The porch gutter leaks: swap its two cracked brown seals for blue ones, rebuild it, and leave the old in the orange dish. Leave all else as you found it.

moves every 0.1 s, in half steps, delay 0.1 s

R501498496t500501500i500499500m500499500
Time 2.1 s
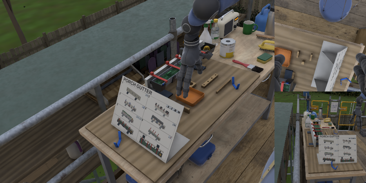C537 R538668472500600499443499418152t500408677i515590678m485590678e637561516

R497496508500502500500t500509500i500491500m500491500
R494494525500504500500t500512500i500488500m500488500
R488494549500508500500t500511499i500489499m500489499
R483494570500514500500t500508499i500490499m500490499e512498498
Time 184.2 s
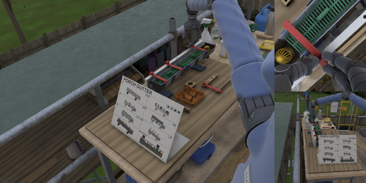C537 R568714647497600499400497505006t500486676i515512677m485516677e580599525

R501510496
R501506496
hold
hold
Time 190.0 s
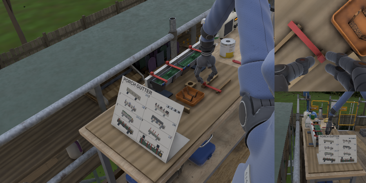C537 R577742575499600500400499501022t500477676i515521678m485522678e596565505

hold
hold
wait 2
R502496500
hold
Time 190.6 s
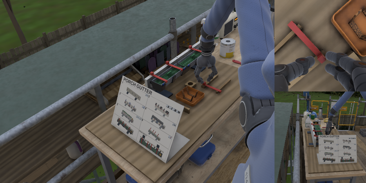C537 R577742575499600500400499501022t500477676i515521678m485522678e596565505

R502498498
hold
hold
R502506498
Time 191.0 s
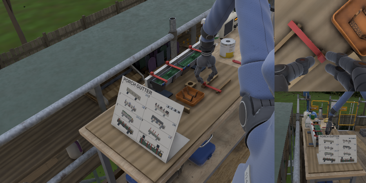C537 R577742575499600500400499501022t500477676i515521678m485522678e596565505

R504516499
R504520499
R502516498t500504500i500497500m500495500
R502510498t500505500i500496500m500494500
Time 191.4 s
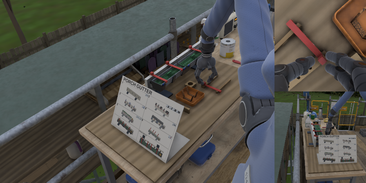C537 R577745576499600500400499501022t500477676i515521678m485522678e596568507

R502504498i500496500m500494499
Rt500505500i500496500m500494499
Rt500505500i500496500m500494500
Rt500499500i500496500m500500501
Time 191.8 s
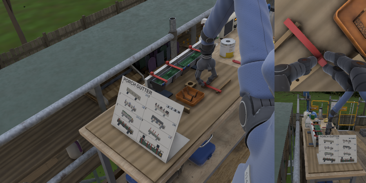C537 R577747576499600500400499501013t500481676i515517678m485517678e596569508

Rt500499500i500495500m500501500
Rt500507498i500497499m500494498
Rt500517493i500490495m500486494
Rt500522490i500486493m500482493
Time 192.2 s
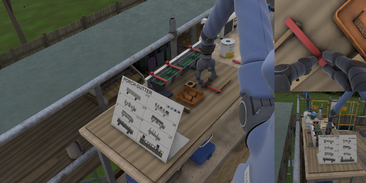C537 R577747576499600500400499501010t500482677i515514678m485515679e596569508

Ri500485493
R501494496
R501482496
R502464498
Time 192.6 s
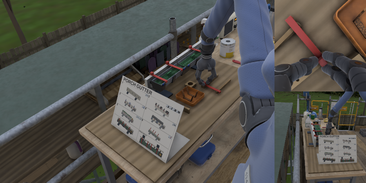C537 R577747576499600500400499501006t500485676i515513677m485514678e596569508

R500440500
R498420502
R492406509
R483400519498498502500e486468473
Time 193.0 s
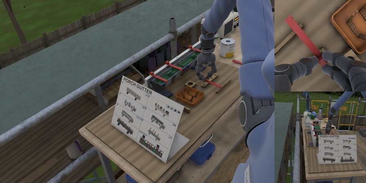C537 R577736576499600501400499501006t500485676i515513677m485514678e597562502

R470406536t500522490i500484493m500482492
R462416549t500524488i500482492m500480491
R452436561498500502500t500527486i500480491m500478490
R444454570
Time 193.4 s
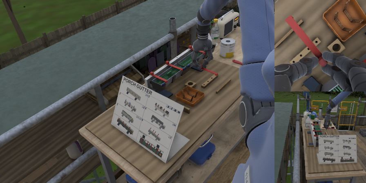C537 R572718582498600500400498500006t500485676i515513677m485514678e594554495

R437476577500500502500t500524488i500481492m500480491
R435488579t500523489i500482492e453558551
R433496578500500502500t500520491i500485494m500483493e449566555
R433496578t500522489i500482492m500481491e451572555
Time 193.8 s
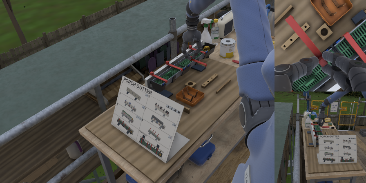C537 R559710598498600499400498500006t500485676i515514677m485514678e586561502

R437498575501498504500t500525487i500480491m500479490e453574553
R445500566t500526486i500479490m500478489
R462506547m500478490
R480512525
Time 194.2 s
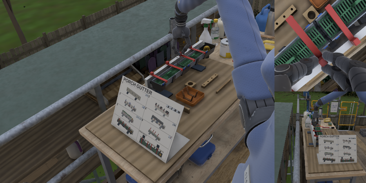C537 R543711617497600497400497500005t500485676i515514677m485513678e576573511

R495508507
Rt500521490i500483493m500482492
R501496496t500518492i500486494m500484494
hold
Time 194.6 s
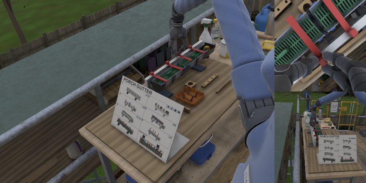C537 R541713620496600498400496500005t500486676i515514677m485513678e574576513

Rm500484493
hold
R504498499500498500500
R504500499502492500500
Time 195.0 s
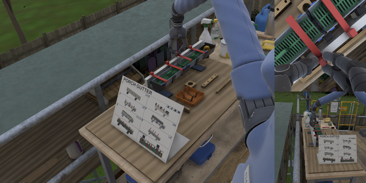C537 R540713620496600498400496499006t500485676i515514677m485514678e574577513

R504504499502490500500
R503506496
R503510496
R500512498
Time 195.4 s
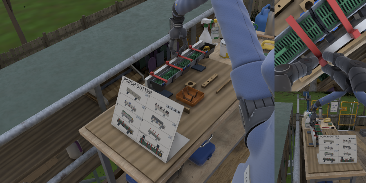C537 R541714621496600499400496494006t500485676i515514677m485514678e574577513

R500508498
R503502496
hold
hold
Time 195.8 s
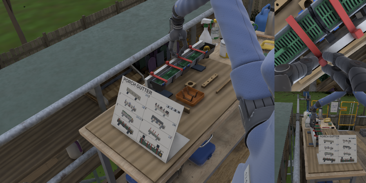C537 R541717621496600499400496495006t500485676i515514677m485514678e574578514

hold
hold
hold
R501496496
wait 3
R503506496
R503518496
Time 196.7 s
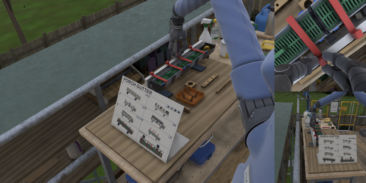C537 R541717620496600499400496495006t500485676i515514677m485514678e574578514

R503526496
R503526496t500521489i500484493m500482492
R503528496t500524488i500482493m500480492
R503524496t500527486i500480491m500478490
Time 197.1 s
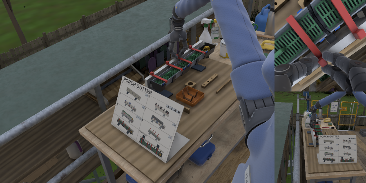C537 R541719621496600499400496495005t500485676i515513677m485513677e574580515

R503514496
R503504496
R503498494
R503494494
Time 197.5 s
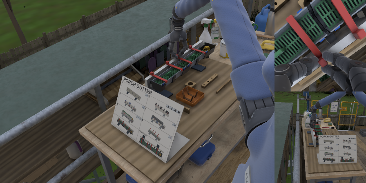C537 R541719621496600499400496494005t500486675i515513677m485513677e574580515

R503492494
hold
R503490496
hold
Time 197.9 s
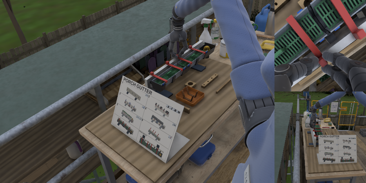C537 R541719621496600499400496495005t500486675i515514677m485513678e574579515

hold
R501494496t500514494i500489496m500488496
Rt500499500i500499500m500499500
Rt500499500i500501500m500501500
R503496496t500498500i500503500m500502500
Rt500497499i500504499m500504499
Rt500495500i500505500m500506500
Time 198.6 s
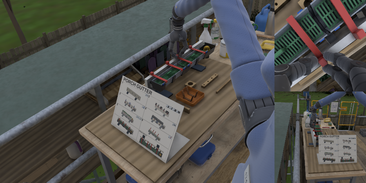C537 R541718621496600499400496495011t500483676i515517678m485516678e574579515

Ri500505500m500506499
Rt500497501i500503501m500505500
R503494496m500502500
R503486496t500498500
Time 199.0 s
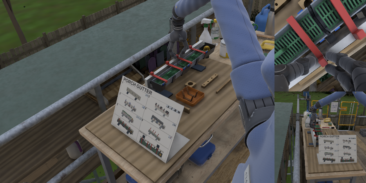C537 R541718620496600499400496495021t500478676i515521678m485522678e574579515

R500476498t500499500m500499500
R500468498
R503462494t500495500i500505500m500504500
R517452482t500487500i500513500m500513500
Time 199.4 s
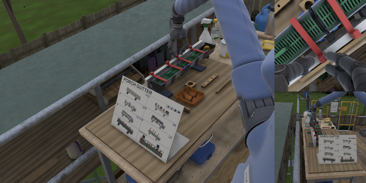C537 R541714620496600499400496495022t500477676i515522678m485522678e574577514

R529440468t500479500i500521500m500521500e509468479
R537428461t500481500i500519500m500519500
R539424458
R537432461
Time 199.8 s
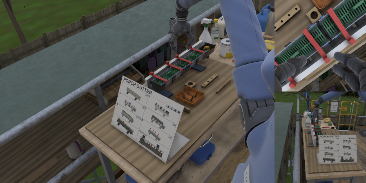C537 R547701614496600499400496494063t500456676i515542678m485542678e578567507

R531444469
R522460477
R517472484i500501500
R510486489
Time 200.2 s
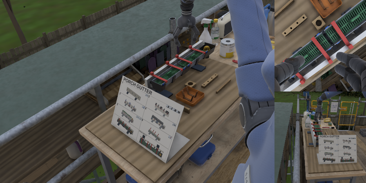C537 R552690608496600499400496495069t500453676i515545678m485545678e583557499

hold
hold
hold
hold
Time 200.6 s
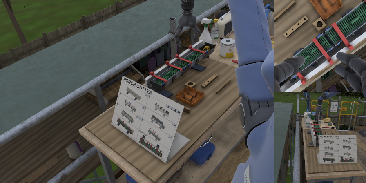C537 R553690608496600499400496495069t500453676i515545678m485545678e584556498

hold
hold
hold
hold
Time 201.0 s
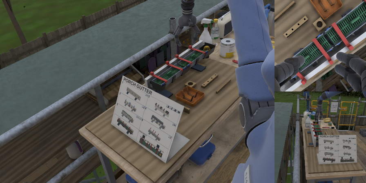C537 R553690608496600499400496495069t500453676i515545678m485545678e584556498

hold
hold
hold
hold
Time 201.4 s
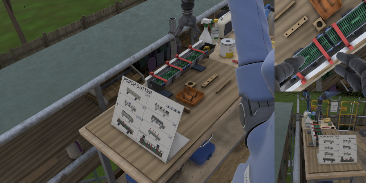C537 R553690608496600499400496495069t500453676i515545678m485545678e584556498

done
